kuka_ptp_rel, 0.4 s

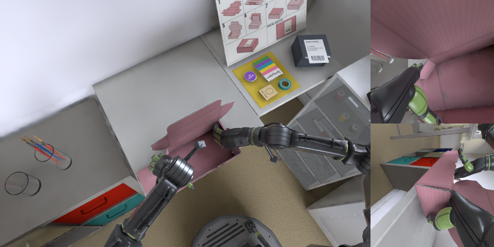R joints 35 51 -52 113 47 -39 -55, 514 -150 25, 77 -5 -64, 0 100 -8, 5, tips 16 39 124, 20 59 123, 4 58 124, -12 57 121, -27 60 109. L joints 61 26 -68 103 46 -102 84, 462 78 31, -29 -9 -95, -90 -31 30, 96, tips 14 36 107, 21 -126 109, 4 -128 110, -12 -125 110, -29 -120 90. Torso joints 388. Base. Camera 286 116 903, 34 -17 -92, -49 -87 -2

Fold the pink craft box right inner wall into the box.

R: PTP_REL {A1 -1.78, A2 -0.36, A3 0.19, A4 -0.34, A5 -3.17, A6 2.03, A7 0.04}
R: GRIP(0.0)
L: PTP_REL {A1 0.01, A2 -0.04, A3 -0.01, A4 -0.11, A5 0.00, A6 0.03, A7 -0.05}
